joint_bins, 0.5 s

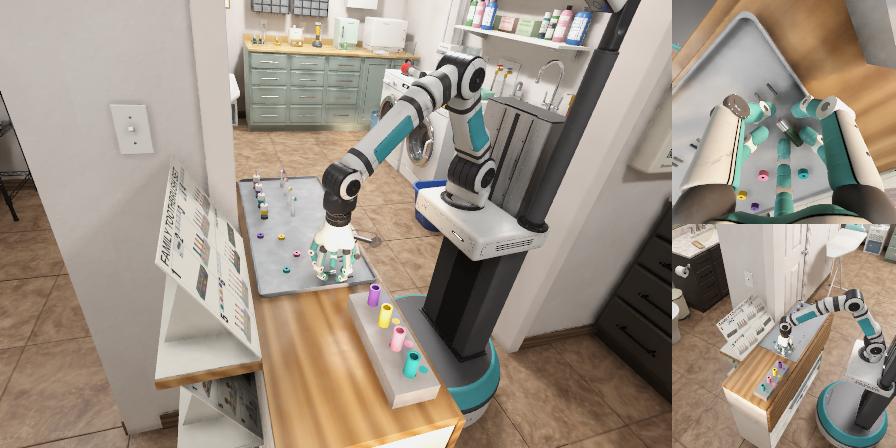R joints -18 27 98 0 54 23, 584 167 23, 0 0 -100, 100 -10 0, 42, tips 0 -29 147, 27 -9 146, 17 24 146, -17 24 147, -27 -9 147. Torso joints 574. Base. Camera 902 851 632, -35 -77 -53, -93 37 9

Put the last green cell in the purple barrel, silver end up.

128 130 128 128 126 128 55 128 132 128 125 130 128 126 125 128 131 125 128 132 130 128 128 128 128 128
